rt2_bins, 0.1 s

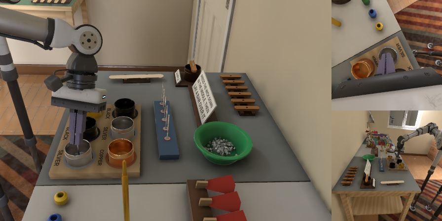R 486 -347 81, -11 -40 -91, -97 25 0, 1. Base. Camera 647 -869 529, 6 82 -57, 100 -5 5

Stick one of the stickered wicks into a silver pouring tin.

0 128 128 125 128 128 128 254 128 128 128
